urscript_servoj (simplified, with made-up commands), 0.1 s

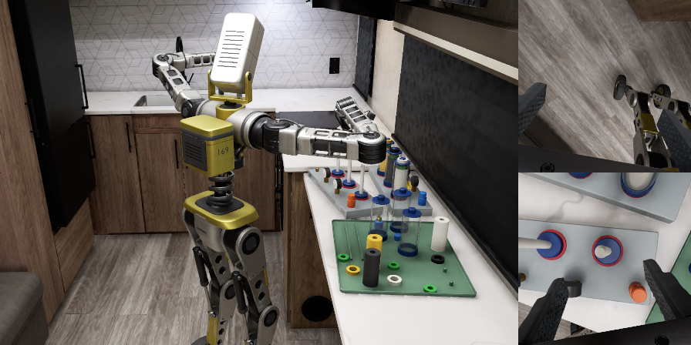R joints 90 70 -78 127 -101 91 66, 406 -277 212, 33 -6 -94, -17 -99 0, 74. L joints -7 116 17 106 117 -91 22, 359 395 295, 0 0 -100, 0 -100 0, 110. Torso joints 478. Base. Camera -1020 -1314 862, 62 69 -38, 74 -67 -1
right: servoj([1.5645, 1.2244, -1.3645, 2.2246, -1.7655, 1.5926, 1.1528])
right: rq_move(82)
left: servoj([-0.1234, 2.0217, 0.3025, 1.8550, 2.0456, -1.5920, 0.3871])
left: rq_move(0)
set_torso([0.478])
set_base([0.000, 0.000, 0.0000])

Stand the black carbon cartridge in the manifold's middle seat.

right: servoj([1.5481, 1.3898, -1.3455, 2.2841, -1.7211, 1.6222, 1.2129])
